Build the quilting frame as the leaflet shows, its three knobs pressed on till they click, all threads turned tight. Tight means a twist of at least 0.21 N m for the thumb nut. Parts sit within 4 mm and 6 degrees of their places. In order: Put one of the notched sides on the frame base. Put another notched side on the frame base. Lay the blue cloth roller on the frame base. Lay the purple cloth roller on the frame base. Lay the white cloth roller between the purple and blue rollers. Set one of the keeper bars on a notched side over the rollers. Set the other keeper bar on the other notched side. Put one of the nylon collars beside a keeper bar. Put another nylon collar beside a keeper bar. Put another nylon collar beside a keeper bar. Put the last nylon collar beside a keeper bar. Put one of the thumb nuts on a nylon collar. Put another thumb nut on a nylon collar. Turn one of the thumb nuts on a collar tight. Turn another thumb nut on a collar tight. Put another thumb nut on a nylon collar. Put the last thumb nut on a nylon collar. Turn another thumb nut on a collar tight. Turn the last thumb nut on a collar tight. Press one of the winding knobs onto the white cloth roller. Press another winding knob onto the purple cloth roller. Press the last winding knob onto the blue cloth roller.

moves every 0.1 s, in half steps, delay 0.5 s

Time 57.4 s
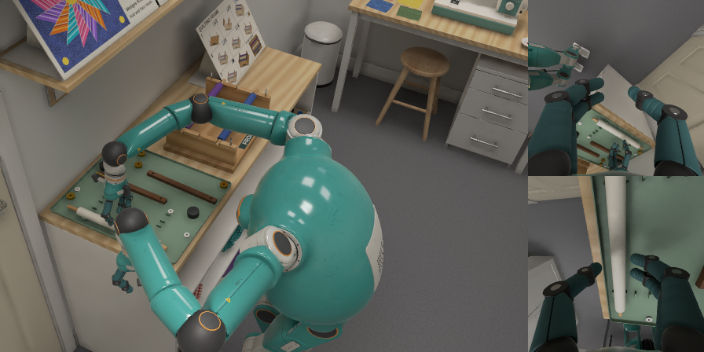C544 R415835538494599488541514590040t500471646i512528647m488528647e475769592 L448796449500600500403500474033t500526645i512475646m488475646e490744388

R500520500e500504500
R500520500
R500520500
R500518500
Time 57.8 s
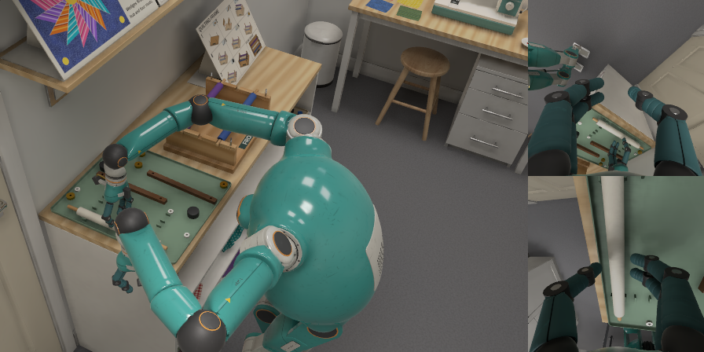C544 R415840538494599488542514590038t500472646i512528647m488528647e475772592 L448797449500600500403500474033t500526645i512475646m488475646e490744388

R500512500
hold
hold
Rt500505500i500495500m500496500
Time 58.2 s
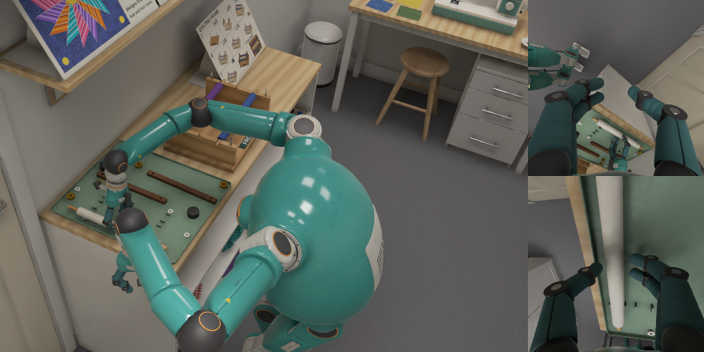C544 R415844538494599488542514590038t500472646i512527647m488527647e475774592 L448797449500600500403500474033t500526645i512475646m488475646e490745388

Ri500494500m500495500
Rt500505500m500495500
Rt500500499i500494500m500495500
R500500500499500498500t500499500i500494500m500495500
Ri500494500m500495500
